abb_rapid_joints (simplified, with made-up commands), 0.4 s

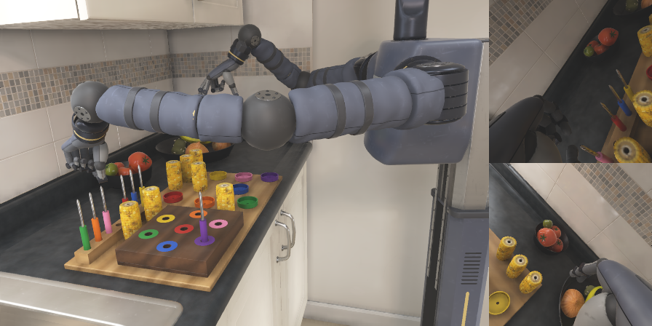R joints 69 54 -40 111 -119 99 -140, 544 -284 246, 0 0 -100, 100 0 0, 96, tips 15 -12 123, 23 106 124, 6 106 125, -10 40 66, -21 39 60. L joints 87 26 -73 40 103 -64 -41, 751 209 162, 7 -7 -100, -66 74 -10, 6, tips 18 -32 106, 18 -63 108, 6 -43 74, -9 -40 66, -22 -39 59. Torso joints 731. Base. Camera 353 971 437, 9 -95 -31, -100 -8 -6
T_ROB_R: MoveAbsJ [69.2,54.2,-39.8,111.1,-118.6,98.7,-139.6], v10, fine, tool0;
T_ROB_R: g_MoveTo 96.0;
T_ROB_R: Set_thumb [15.1,-12.3,123.0];
T_ROB_R: Set_index [23.2,105.5,124.3];
T_ROB_R: Set_middle [5.9,106.3,125.3];
T_ROB_R: Set_ring [-9.8,40.1,66.1];
T_ROB_R: Set_little [-21.0,38.9,59.7];
T_ROB_L: MoveAbsJ [86.7,26.5,-73.0,39.6,102.8,-63.5,-41.4], v10, fine, tool0;
T_ROB_L: g_MoveTo 6.1;
T_ROB_L: Set_thumb [17.7,-31.8,106.0];
T_ROB_L: Set_index [18.0,-62.5,108.0];
T_ROB_L: Set_middle [6.4,-43.1,74.4];
T_ROB_L: Set_ring [-9.5,-40.1,65.8];
T_ROB_L: Set_little [-21.6,-39.1,59.1];
Set_torso [731.3];
Set_base [0.0,0.0,0.0];

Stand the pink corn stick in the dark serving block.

T_ROB_R: Set_thumb [14.9,-12.0,123.1];
T_ROB_R: Set_index [23.1,105.6,124.2];
T_ROB_R: Set_middle [6.0,106.3,125.3];
T_ROB_R: Set_ring [-10.4,39.8,66.3];
T_ROB_R: Set_little [-20.7,38.9,59.5];
T_ROB_L: MoveAbsJ [83.8,26.7,-72.5,40.4,102.2,-61.3,-42.2], v80, fine, tool0;
T_ROB_L: Set_thumb [17.7,-31.7,106.0];
T_ROB_L: Set_index [18.0,-62.4,107.9];
T_ROB_L: Set_middle [6.3,-43.3,73.8];
T_ROB_L: Set_little [-21.4,-39.1,58.4];
Set_base [0.2,0.0,0.0];
